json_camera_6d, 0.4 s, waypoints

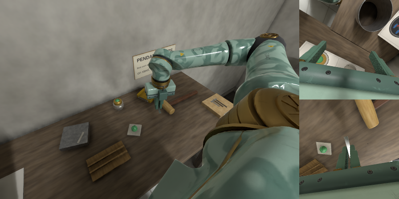R 38 28 578, -2 72 70, 97 -15 18, 7. L -422 393 70, -1 71 70, -61 55 -57, 110. Base. Head -50 44. Camera 535, 0 -72 -69
{"right": {"position": [0.038, 0.028, 0.578], "rotation": [-0.237, -0.682, 0.692, 0.971, -0.155, 0.180], "gripper": 0.007}, "left": {"position": [-0.422, 0.393, 0.070], "rotation": [0.794, 0.431, -0.430, -0.608, 0.553, -0.570], "gripper": 0.110}, "base": [0.000, 0.000, 0.000], "head": [-0.867, 0.768]}

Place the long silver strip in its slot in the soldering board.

{"right": {"position": [0.201, 0.008, 0.623], "rotation": [-0.383, -0.644, 0.662, 0.924, -0.262, 0.280], "gripper": 0.000}, "left": {"position": [-0.423, 0.393, 0.070], "rotation": [0.794, 0.431, -0.430, -0.608, 0.552, -0.571], "gripper": 0.110}, "base": [0.000, 0.000, 0.000], "head": [-0.866, 0.768]}
